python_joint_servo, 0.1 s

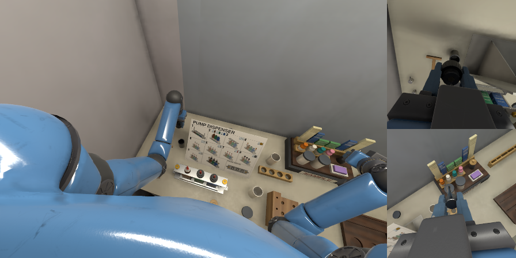R joints 39 9 133 10 -98 -9, 469 -485 1222, 64 -30 -71, -42 -91 0, 23. L joints 5 18 90 0 -107 -5, 539 257 1010, 1 0 -100, 1 -100 0, 40. Torso joints 842. Base. Head 18 58. Camera 96 21 1753, 50 16 -85, 31 -95 0
right.servo_j([0.689, 0.160, 2.319, 0.178, -1.710, -0.158])
right.gripper.move(0.023)
left.servo_j([0.088, 0.306, 1.578, -0.002, -1.873, -0.082])
left.gripper.move(0.040)
torso.move(0.842)
base.move(0.000, 0.000, 0.000)
head.move(0.310, 1.017)

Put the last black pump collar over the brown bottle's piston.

right.servo_j([0.692, 0.159, 2.325, 0.181, -1.714, -0.159])
right.gripper.move(0.014)
left.servo_j([0.089, 0.301, 1.588, -0.002, -1.877, -0.083])
left.gripper.move(0.034)
base.move(-0.003, 0.000, 0.000)
head.move(0.308, 1.017)
